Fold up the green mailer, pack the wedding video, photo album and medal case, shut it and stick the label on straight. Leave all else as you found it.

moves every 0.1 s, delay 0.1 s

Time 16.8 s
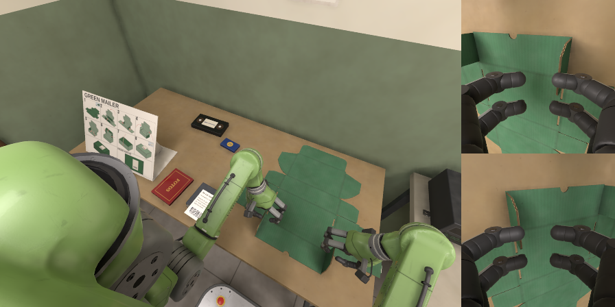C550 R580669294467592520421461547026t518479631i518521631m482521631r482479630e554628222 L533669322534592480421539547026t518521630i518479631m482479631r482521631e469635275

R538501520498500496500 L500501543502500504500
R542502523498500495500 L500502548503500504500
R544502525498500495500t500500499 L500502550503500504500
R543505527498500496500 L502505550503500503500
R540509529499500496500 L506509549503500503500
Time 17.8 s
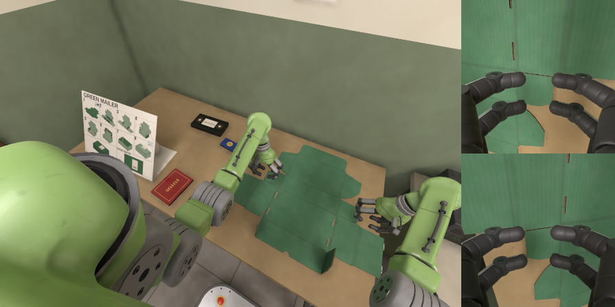C550 R619678321476596512417473550026t518479630i518521631m482521631r482479630e583620255 L538678369523596484417527549026t518521630i518479631m482479631r482521631e487625311

R507509513 L508509512502500500500
R503504506 L504504505
hold
hold
hold
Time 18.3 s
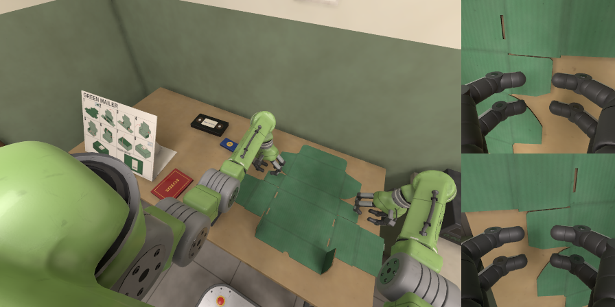C550 R624682328477597513417474550026t518479630i518521631m482521631r482479630e587617261 L542682376522597486417526550026t518521630i518479631m482479631r482521631e491621317

hold
R499500499
hold
R498499498
L499499499
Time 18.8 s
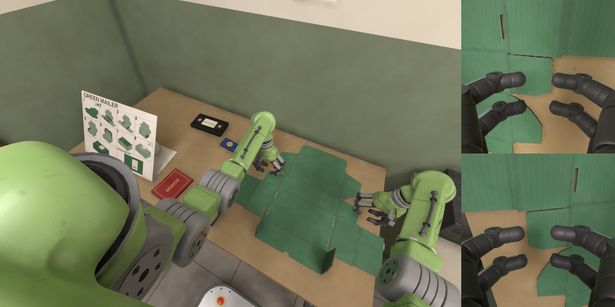C550 R624682328478597513417474550026t518479630i518521631m482521631r482479630e587617260 L542682376522597486417526550026t518521630i518479631m482479631r482521631e491622317

R499499499
hold
R499503500 L500503500
R499511500 L500511500
R499517500 L500518500
